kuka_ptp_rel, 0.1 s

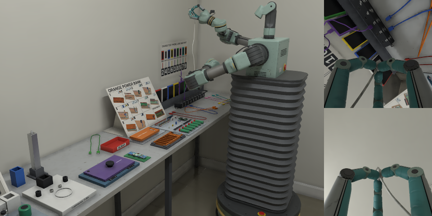R joints 98 18 -68 120 32 -121 -69, 564 -39 691, 91 0 41, 41 2 -91, 10, tips 0 -6 132, 14 8 132, -14 8 132. L joints 63 15 -79 116 61 -117 116, 534 -27 179, 70 -15 -70, -69 12 -71, 7, tips 0 9 131, 12 -6 132, -12 -6 133. Torso joints 386. Base. Camera -462 1926 679, 52 -81 -29, -84 -54 0

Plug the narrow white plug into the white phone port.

R: PTP_REL {A1 -1.95, A2 3.76, A3 3.03, A4 2.64, A5 2.55, A6 1.27, A7 1.67}
R: GRIP(0.0)
L: GRIP(5.3)
